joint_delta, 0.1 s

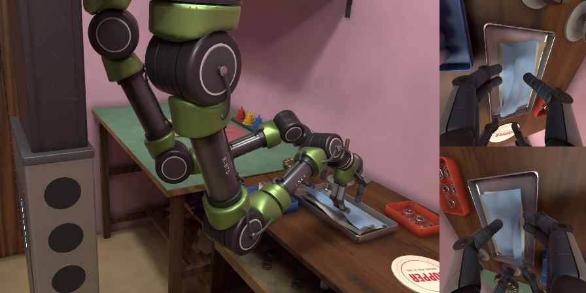R joints -16 15 99 -17 -57 -162, 667 -95 893, 32 0 -95, -95 1 -32, 34, tips 0 -26 145, 12 25 147, -12 25 147. L joints -19 18 96 -19 -58 -160, 673 62 897, 32 0 -95, 95 -1 32, 35, tips 0 27 145, 12 -25 147, -12 -25 147. Torso joints 586. Base. Camera -225 -844 1445, 48 81 -35, 87 -49 6

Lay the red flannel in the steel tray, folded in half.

R494516540512415483500t500500500i500500500m500500500 L503507547522425474501t500500500i500499500m500500500 B500500500
